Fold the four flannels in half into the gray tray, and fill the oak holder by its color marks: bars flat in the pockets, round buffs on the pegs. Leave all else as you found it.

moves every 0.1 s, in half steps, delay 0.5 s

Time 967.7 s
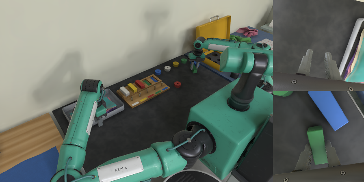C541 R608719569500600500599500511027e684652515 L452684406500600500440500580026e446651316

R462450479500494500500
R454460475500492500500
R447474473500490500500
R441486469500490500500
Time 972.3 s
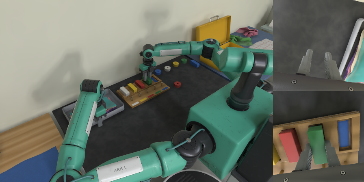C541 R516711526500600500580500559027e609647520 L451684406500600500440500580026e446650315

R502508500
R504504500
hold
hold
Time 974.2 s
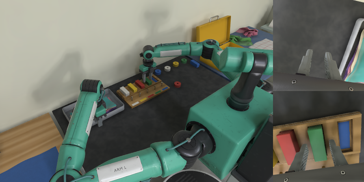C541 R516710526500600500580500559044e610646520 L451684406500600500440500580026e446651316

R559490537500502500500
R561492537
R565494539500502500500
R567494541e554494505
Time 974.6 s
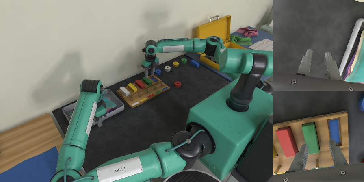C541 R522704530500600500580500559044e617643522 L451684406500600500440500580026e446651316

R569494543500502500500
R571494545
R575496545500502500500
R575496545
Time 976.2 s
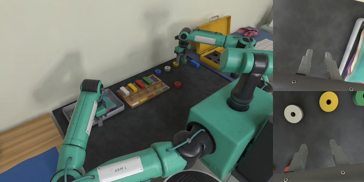C541 R582701568500600500584500555047e665645522 L452684406500600500440500580026e446651316

R549504529500502500500
R544508525
R540514523
R534520521
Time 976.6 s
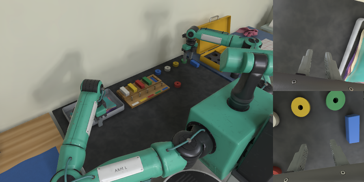C541 R596702577499600500585500553047e672646520 L452684406500600500440500580026e446651316

R532524519
R526524515500502500500e500504500
R516512508
hold
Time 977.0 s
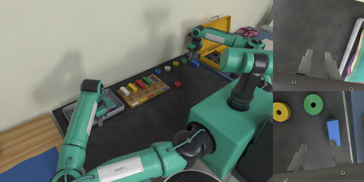C541 R607704583499600500585501553047e675648519 L452684406500600500440500580026e446651316

R500498498
hold
hold
hold
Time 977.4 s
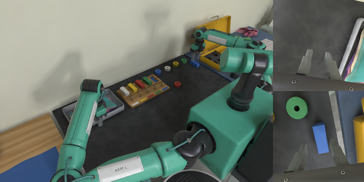C541 R613709588499600500586501552047e677649518 L452684406500600500440500580026e446651316

R500498496
hold
hold
hold
R500502498
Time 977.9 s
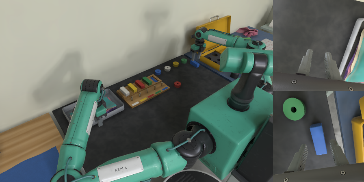C541 R613709588499600500586501552047e677649518 L452684406500600500440500580026e446651316

R502508498
R502514498502498498500
R502518496
R502522496500498500500
R504524498
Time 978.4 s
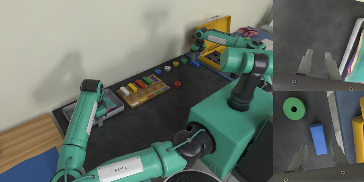C541 R613710587499600500586501552047e677650518 L452684406500600500440500580026e446651316

R502524498500498500500
R502518498
R500510498
hold
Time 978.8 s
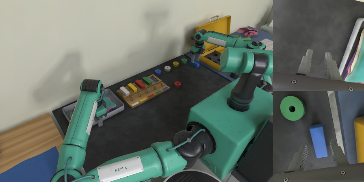C541 R613714587500600500585500553047e677651518 L452684406500600500440500580026e446651316

hold
R502496498500500500494
hold
R502498498500500500494
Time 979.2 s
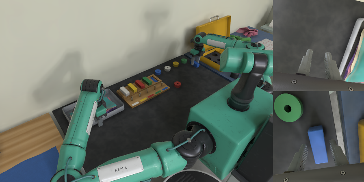C541 R613718587500600500584500554047e677653519 L452684406500600500440500580026e446651316

hold
R500498498500500500494
hold
R500498498500500500494
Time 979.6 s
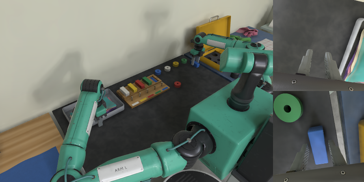C541 R613718587500600500584500554041e677653519 L452684406500600500440500580026e446651316

hold
hold
hold
R502498498500500500494
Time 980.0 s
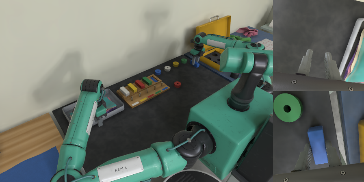C541 R613718587501600500584500554029e677653519 L452684406500600500440500580026e446651316

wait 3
R500480498
R500462496
R496452494
R490450490e492478502
R478448484
R466448477502498500500
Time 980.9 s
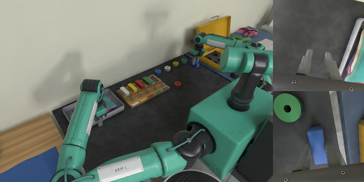C541 R613717587501600500584500554027e677652519 L452684406500600500440500580026e446651316

R455460471
R451474469
R447486463
R441490461498498500500
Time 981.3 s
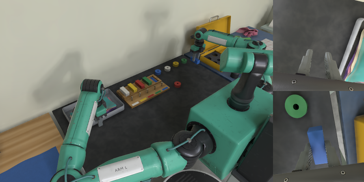C541 R611707585500600500584500554027e676648518 L452684406500600500440500580026e446651316

R435490457e462490511
R429492453500498502500e460488511
R427492451
R423494449500498500500
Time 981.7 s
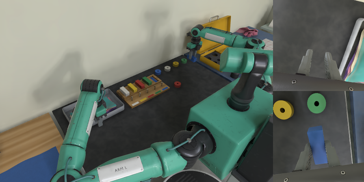C541 R600701579501600501584499554027e673646520 L452684406500600500440500580026e446651316

R425496449
R423496449
R425496451500498502500e442492509
R427498451e442492507
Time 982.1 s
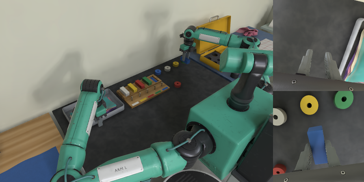C541 R584700569500600500583500555027e665645522 L452684406500600500440500580026e446651316

R427500453e440496505
R429502453500498500500e440498503
R431502455e440496501
R435502457
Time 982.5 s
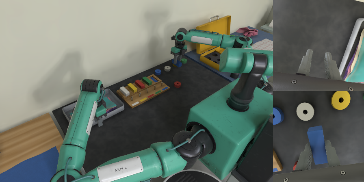C541 R567699559500600500583499556027e654644524 L451684406500600500440500580026e446651316

R439502459500498502500
R445504463
R451506467
R455510471
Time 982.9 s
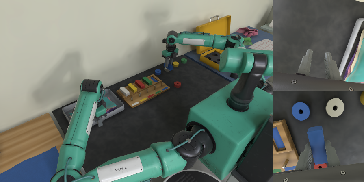C541 R551700549501600500582499557027e642642525 L451684406500600500440500580026e446651316

R461516475500498500500
R468524477
R472530481e468508495
R478528484e472506495
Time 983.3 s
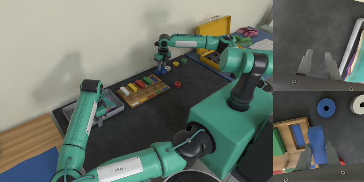C541 R538702541500600500581500558027e631643524 L451684406500600500440500580026e446651316

R488514490e482506496
Re492510500
hold
hold
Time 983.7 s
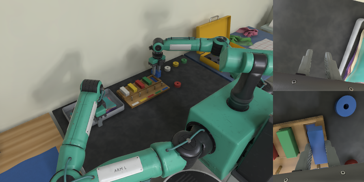C541 R530707536500600500581500559027e623645523 L451684406500600500440500580026e446651316

hold
hold
R504496500
hold
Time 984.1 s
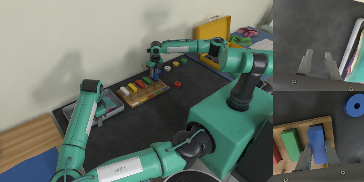C541 R528709535500600500581500559027e621646523 L451684406500600500440500580026e446650315

hold
R502498500
hold
hold
R504500500
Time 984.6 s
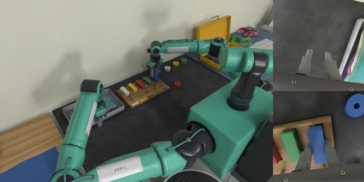C541 R528709535500600500581500559027e621646523 L451684406500600500440500580026e446650315

R504502500500498500500
R504506500
R502506500
R502508500
R502508500
R502508500
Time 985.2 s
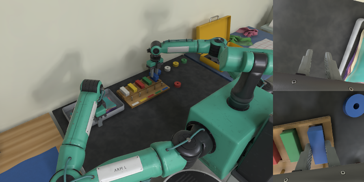C541 R528710535500600500581500559027e621647523 L451684406500600500440500580026e446650315

R502508500
R504510498
R504508498
R504504500
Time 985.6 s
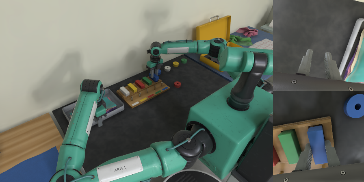C541 R528712535500600500580500560027e621648523 L451684406500600500440500580026e446650315

R502500500
hold
hold
R502500500500500502517
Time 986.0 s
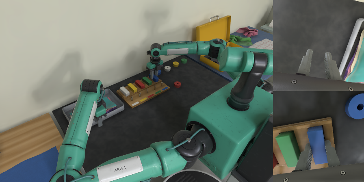C541 R528714535500600500580500560027e621649523 L451684406500600500440500580026e446650315

hold
hold
hold
hold
hold
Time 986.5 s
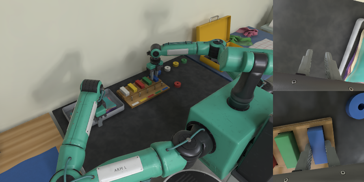C541 R528715535500600500580500560027e621649523 L451684406500600500440500580026e446650315

R504478500
R506458502e498476498
R510454508
R516462518500500500504
R531472537
R547478555500500500506
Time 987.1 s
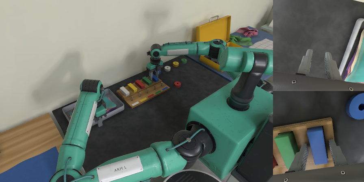C541 R528714535500600500580500560044e621649524 L451684406500600500440500580026e446650315

R553484561
R553488563500500500504
R551494563e528496501
R551500563500500500503
